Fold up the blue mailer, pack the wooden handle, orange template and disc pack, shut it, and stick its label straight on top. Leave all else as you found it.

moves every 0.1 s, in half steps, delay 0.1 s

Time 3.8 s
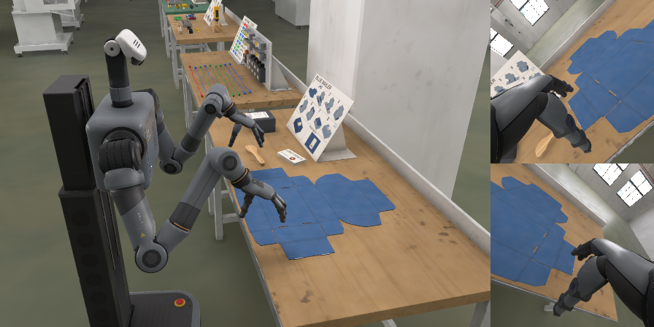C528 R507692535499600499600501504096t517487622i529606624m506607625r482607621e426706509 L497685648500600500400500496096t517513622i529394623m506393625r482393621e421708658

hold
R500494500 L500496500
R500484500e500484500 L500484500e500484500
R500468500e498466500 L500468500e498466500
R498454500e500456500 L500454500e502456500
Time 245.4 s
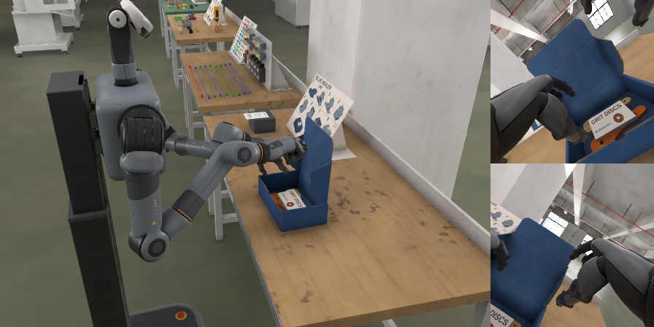C528 R535659562557575533571435527052t517499624i528593625m506544575r487540567e429687498 L523685601539591509411541479050t517499624i528409625m506456575r487460566e418678650

hold
L500500502
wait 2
Li500499500
Lt500503500i501495500
Lt500508500i501490500
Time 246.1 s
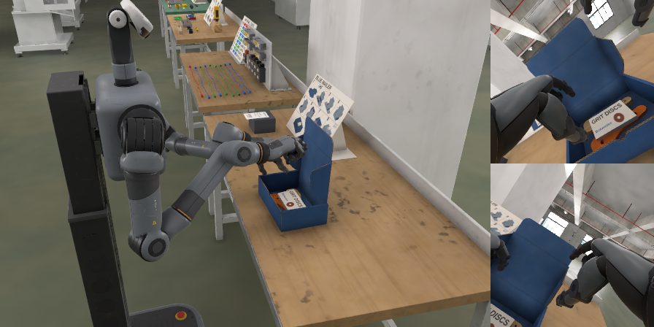C528 R535659563557576533571435527052t517499624i528593625m506544575r487540567e428687498 L523685602539591509411541479050t517499624i528409625m506456575r487460566e418678650

Lt500512499i501488499
Lt500510498i501491498
hold
Lt500503499
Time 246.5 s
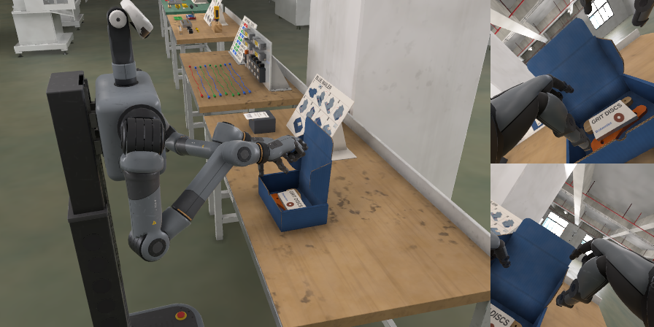C528 R535659563557575533571435527052t517499624i528593625m506544575r487540567e428687498 L523685602539591509411541479068t517511622i529396624m506456575r487460566e418678650

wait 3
Rm500500501
Rt500497500i500504500m500501512r500499505
Rt500493499i501509499m500512532r500501524
Rt500490499i501511499m500540546r499527549
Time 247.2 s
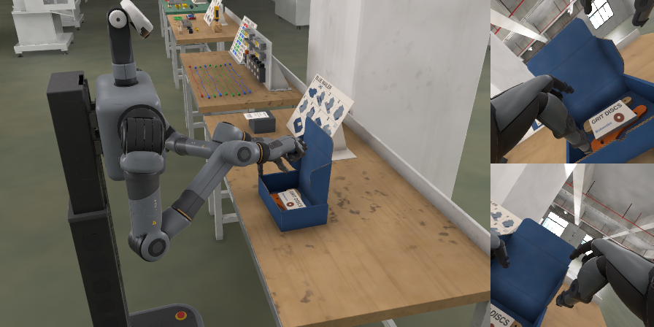C528 R535659563557575533571435527053t517499624i528594625m506543578r487540568e428687498 L523685602539591509411541479070t517513622i529397625m506456575r487460566e418678650

Rt500490498i501509498m500560536r496554549
Rm500552517r495564528
Rm500525502
Rt500499500m500510499r498518498
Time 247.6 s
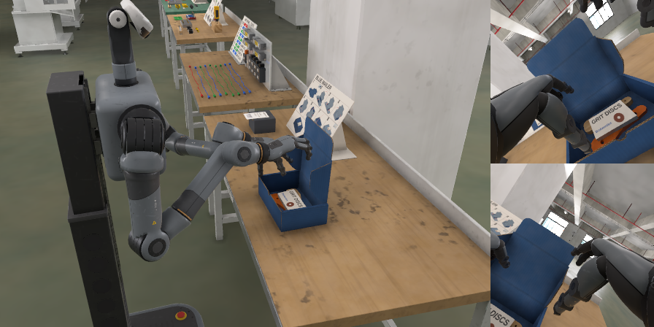C528 R535659563557576533571435527096t517488622i529606623m506597625r484586623e428687498 L523685602539591509411541479070t517513622i529397625m506456575r487460566e418678650

Rr499507499
R500492510t500505502i499489502m500494500r500495500e510502500 L502500502500500496500t500495502i499504501
R499482526502500498500t500511502i498484502m500488500r501489500e530502501 L506498508502502488500t500489502i499510501
R499474538502502498500t500513502i499485501m500488500e544500503 L508496512502502484500t500488502i499510500
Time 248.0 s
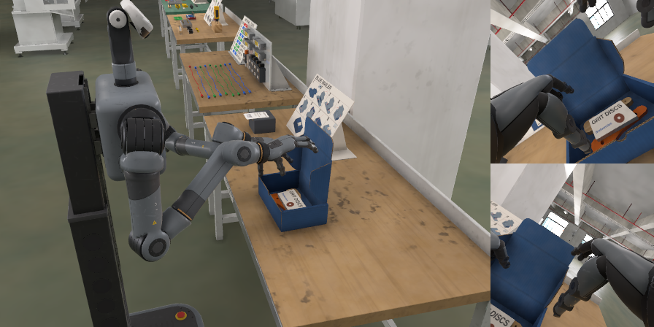C528 R535659563557575533571435527096t517487622i529604624m506605624r482605621e429687498 L523685602541591510411542480068t517512622i529399625m506456575r487460566e417678650

R499470544t500511500i499489500m500488500r501490499e552498505 L508496512502500484500t500488501i499507499
R499470544t500511500i499490500m500488500r501489500e550496513 L508496512502500484500i499506499
R499472542500502498500t500510500i499489500m500488500r501488500e546496519 L508498510504500484500i499510500
R499472542t500512500i500496500m500489500r501488500e550494515 L510496510504500484500t500497498i499510500
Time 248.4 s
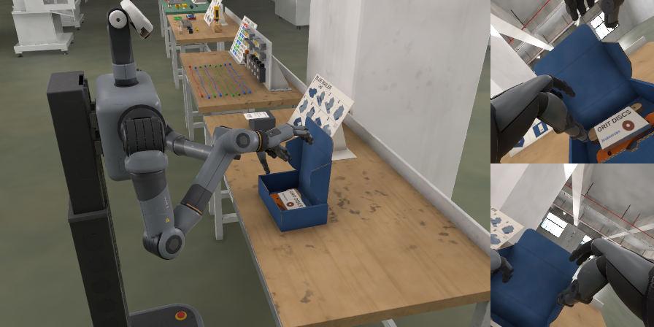C528 R535653572558575533571434526068t517503624i527586625m506589625r484590621e440687500 L525684604551585511417552481047t517497625i527410625m506456575r487460566e414678652

R499472542t500510500i500495500m500495500r500495500e550494519 L510498510504502484500t500493499i500504500
R501474542502502500500t500501500m500499500r500496500e547492523 L512496510502502482500t500494500
R503478544502502498500t501512499i499489499m500496499e552488517 L512498510502500482500t500492500i499510499m500500499r500500499
R509480544t500502500i500499500m500498500e550486519 L514498510502500484500t499500500i500502500m500500501r500500501
